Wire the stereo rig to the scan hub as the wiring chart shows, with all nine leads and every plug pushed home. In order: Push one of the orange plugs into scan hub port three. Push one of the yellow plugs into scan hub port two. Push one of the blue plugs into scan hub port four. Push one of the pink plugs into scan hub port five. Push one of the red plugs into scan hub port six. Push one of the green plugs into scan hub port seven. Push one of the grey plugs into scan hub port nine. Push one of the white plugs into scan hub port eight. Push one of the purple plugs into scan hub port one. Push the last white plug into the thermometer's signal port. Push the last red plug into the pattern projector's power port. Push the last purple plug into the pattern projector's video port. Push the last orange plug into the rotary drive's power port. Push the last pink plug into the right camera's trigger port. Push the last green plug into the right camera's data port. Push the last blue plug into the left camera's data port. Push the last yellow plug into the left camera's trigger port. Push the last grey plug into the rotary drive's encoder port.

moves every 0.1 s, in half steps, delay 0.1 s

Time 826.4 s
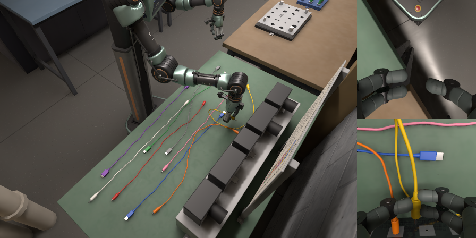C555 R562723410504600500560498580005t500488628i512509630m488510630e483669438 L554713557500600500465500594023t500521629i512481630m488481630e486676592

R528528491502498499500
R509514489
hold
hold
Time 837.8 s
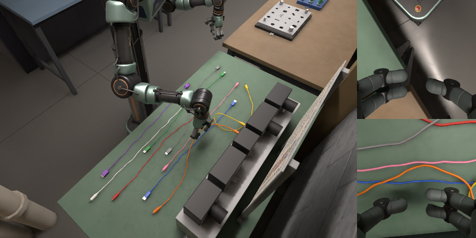C555 R521721386506600501568495573022t500480629i512519631m488519630e444667413 L554713556500600500465500594023t500521629i512481630m488481630e486676592

R435500428500572500500
R436498430500570500500
R436498430500570500500
R433500429500572500500
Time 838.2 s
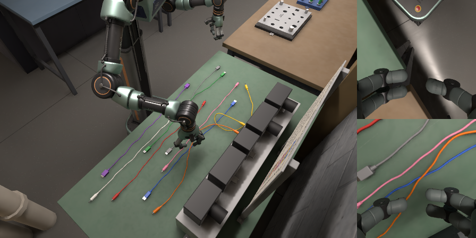C555 R507721370505600498596495527022t500480629i512519631m488519630e431654401 L554713556500600500465500594023t500521629i512481630m488481630e486676592

R434500431500570500500
R434498426500570500500
R431498421500566500500
R423500414499564498500
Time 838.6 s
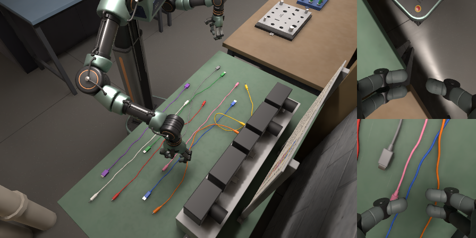C555 R492721354504600496596495474022t500480629i512519631m488519630e424640392 L554713556500600500465500594023t500521629i512481630m488481630e486676592

R418500410499554498500
R413498406500544500500
R420502412498528501500
R429506422498514501500
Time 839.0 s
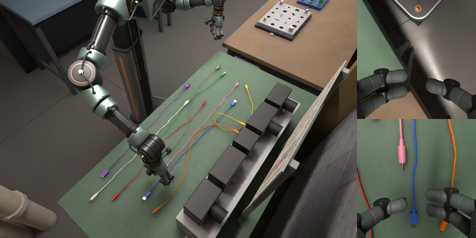C555 R474722333503600495580495440022t500480629i512519631m488519630e421630387 L554713556500600500465500594023t500521629i512481630m488481630e486676592

R455512451
R476518475
R491512494498500501500
R497502502
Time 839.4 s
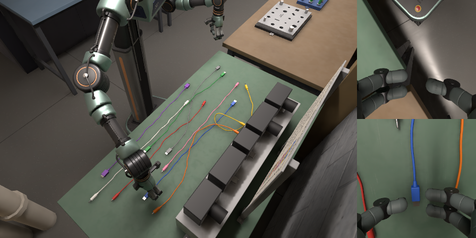C555 R466725324502600495578495437022t500480629i512519631m488519630e425634388 L554713556500600500465500594023t500521629i512481630m488481630e486676592

hold
hold
hold
hold
hold
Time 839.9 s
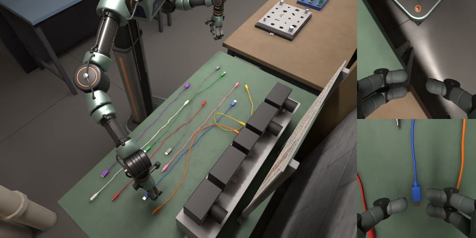C555 R466725324502600495578495437022t500480629i512519631m488519630e425635388 L554713556500600500465500594023t500521629i512481630m488481630e486676592

R501496504
hold
hold
hold
R497506499
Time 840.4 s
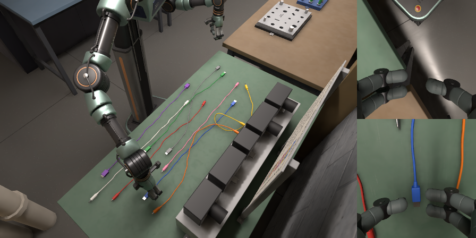C555 R466725324502600495578495437022t500480629i512519631m488519630e425635388 L554713556500600500465500594023t500521629i512481630m488481630e486676592

R499518498
R499534498
R497546499
R498540501
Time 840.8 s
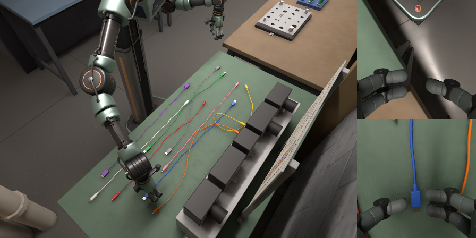C555 R466731323502600495578495437022t500480629i512519631m488519630e429639390 L554713556500600500465500594023t500521629i512481630m488481630e486676592

R499524503
R499510503
Rt500499501
hold
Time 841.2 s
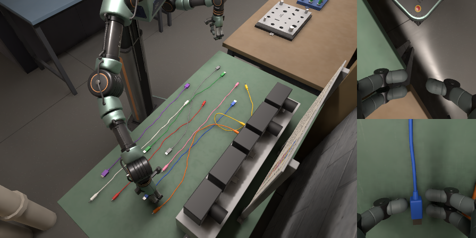C555 R466736323502600495578495437022t500480628i512519630m488519630e434644391 L554713556500600500465500594023t500521629i512481630m488481630e486676592

hold
Rt500503501i500496500m500496500
Rt500504501i500495500m500495500
Ri500495500
Rt500503501i500495500m500495500
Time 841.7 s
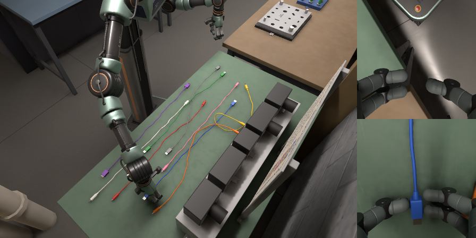C555 R466736323502600495578495437015t500483629i512516630m488516630e434644391 L554713556500600500465500594023t500521629i512481630m488481630e486676592

Rt500502501i500495500m500495500
Rt500498501i500495500m500498500
R499502503t500501499i500498499m500498499
Rt500508495i500494496m500493496
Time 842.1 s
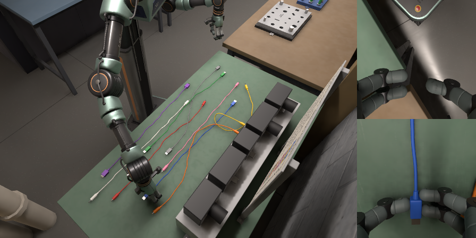C555 R466736323502600494578495437011t500484629i512511631m488513631e434644391 L554713556500600500465500594023t500521629i512481630m488481630e486676592

Rt500514491i500490493m500489493
Rt500515491i500489493m500488493
Rt500516491i500487493m500486493
hold
